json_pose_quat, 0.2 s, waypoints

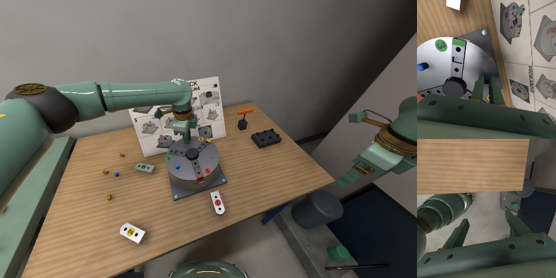R 349 -384 197, 0 0 -100, 52 -86 0, 80. L 552 93 117, 0 -1 -100, 99 -17 0, 13. Base. Camera 153 1 536, 69 1 -72, 1 -100 0
{"right": {"position": [0.349, -0.384, 0.197], "rotation": [0.002, -0.963, -0.268, 0.000], "gripper": 0.080}, "left": {"position": [0.552, 0.093, 0.117], "rotation": [0.004, 0.764, 0.645, -0.002], "gripper": 0.013}, "base": [0.000, 0.000, 0.000]}

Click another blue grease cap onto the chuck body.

{"right": {"position": [0.350, -0.384, 0.197]}, "left": {"position": [0.553, 0.093, 0.117], "rotation": [0.005, 0.764, 0.645, -0.002], "gripper": 0.000}}
